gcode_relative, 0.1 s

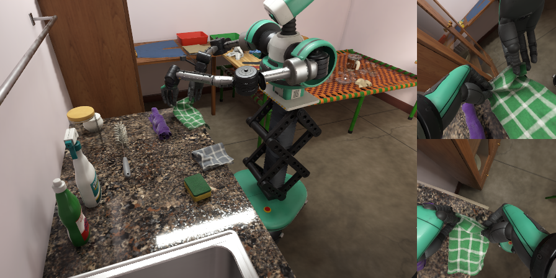R 467 -150 200, 41 61 -68, 0 -74 -67, 0, tips 14 40 124, 21 50 126, 4 48 126, -12 46 122, -28 49 110. L 556 -141 198, 0 -1 -100, 1 100 -1, 0, tips 15 -38 125, 22 -51 126, 4 -48 125, -13 -47 122, -28 -49 110. Base. Camera 803 1080 826, -27 -77 -57, -94 34 -1

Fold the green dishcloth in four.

T1 G91 G1 X-0.3 Y1.1 Z11.7 A0.0 B0.4 C0.1 S0.0
T2 G91 G1 X-0.5 Y1.4 Z10.9
